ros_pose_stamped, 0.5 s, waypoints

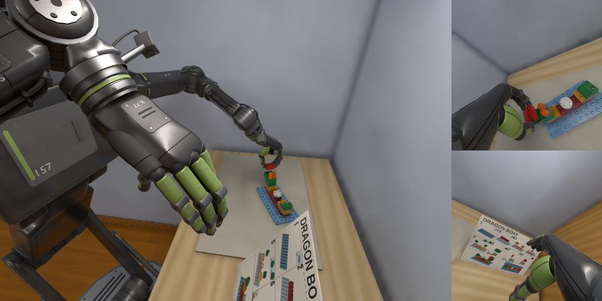R 464 -58 438, 0 0 -100, 100 0 0, 96, tips 15 -12 123, 21 106 124, 4 106 125, -13 107 122, -28 104 102. L 472 475 137, -1 -1 -100, -77 -64 1, 26, tips 15 -26 124, 23 -67 125, 6 -67 125, -10 -42 56, -22 -42 51. Base. Camera 611 -230 648, -35 77 -54, 91 41 -1
right_pose: {position: {x: 0.4637, y: -0.0581, z: 0.4377}, orientation: {x: -0.707, y: -0.707, z: 0.002, w: 0.001}}
right_gripper: {position: 0.0960}
right_thumb: {thumb_x: 0.0149, thumb_y: -0.0120, thumb_z: 0.1231}
right_index: {index_x: 0.0211, index_y: 0.1056, index_z: 0.1242}
right_middle: {middle_x: 0.0039, middle_y: 0.1063, middle_z: 0.1253}
right_ring: {ring_x: -0.0125, ring_y: 0.1067, ring_z: 0.1216}
right_little: {little_x: -0.0282, little_y: 0.1044, little_z: 0.1022}
left_pose: {position: {x: 0.4719, y: 0.4753, z: 0.1370}, orientation: {x: 0.906, y: -0.422, z: 0.000, w: 0.006}}
left_gripper: {position: 0.0259}
left_thumb: {thumb_x: 0.0152, thumb_y: -0.0258, thumb_z: 0.1240}
left_index: {index_x: 0.0231, index_y: -0.0666, index_z: 0.1249}
left_middle: {middle_x: 0.0057, middle_y: -0.0669, middle_z: 0.1250}
left_ring: {ring_x: -0.0102, ring_y: -0.0424, ring_z: 0.0560}
left_little: {little_x: -0.0220, little_y: -0.0416, little_z: 0.0510}
base: {forward: 0.0000, left: 0.0000, turn_left: 0.000}

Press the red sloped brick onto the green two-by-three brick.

right_pose: {position: {x: 0.4636, y: -0.0583, z: 0.4378}, orientation: {x: -0.707, y: -0.707, z: 0.002, w: 0.001}}
left_pose: {position: {x: 0.4728, y: 0.4777, z: 0.1205}, orientation: {x: 0.905, y: -0.425, z: 0.002, w: 0.004}}
left_gripper: {position: 0.0112}
left_thumb: {thumb_x: 0.0171, thumb_y: -0.0496, thumb_z: 0.1166}
left_index: {index_x: 0.0217, index_y: -0.0545, index_z: 0.1217}
left_middle: {middle_x: 0.0053, middle_y: -0.0561, middle_z: 0.1211}
left_ring: {ring_x: -0.0098, ring_y: -0.0421, ring_z: 0.0561}
left_little: {little_x: -0.0218, little_y: -0.0420, little_z: 0.0512}
base: {forward: 0.0001, left: -0.0001, turn_left: 0.000}
